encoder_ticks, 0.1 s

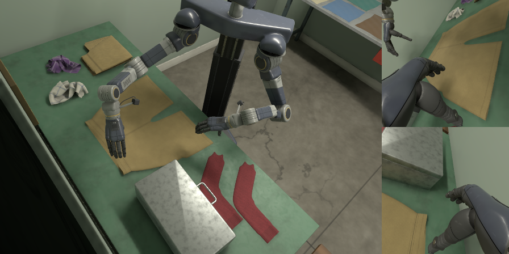R joints 34 69 -46 54 64 -76 -31, 666 -269 995, 0 0 -100, 82 57 0, 96, tips 15 -12 123, 21 106 124, 4 106 125, -13 107 122, -28 104 102. L joints 59 37 -76 111 73 -77 -41, 394 59 934, 5 -22 -97, -22 95 -22, 96, tips 15 12 123, 21 -106 124, 4 -106 125, -13 -107 122, -28 -104 102. Torso joints 595. Base. Camera 1205 153 2041, -58 -13 -80, -35 93 10
2438,2836,1523,2660,2778,1180,1699,96,15,-12,123,21,106,124,4,106,125,-13,107,122,-28,104,102,2718,2466,1185,3306,2879,1175,1585,96,15,12,123,21,-106,124,4,-106,125,-13,-107,122,-28,-104,102,595,0,0,2048

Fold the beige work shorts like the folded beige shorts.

2437,2844,1526,2660,2780,1173,1702,96,15,-12,123,21,106,124,4,106,125,-13,107,122,-28,104,102,2710,2477,1194,3311,2886,1172,1597,96,15,12,123,21,-106,124,4,-106,125,-13,-107,122,-28,-104,102,572,0,0,2048
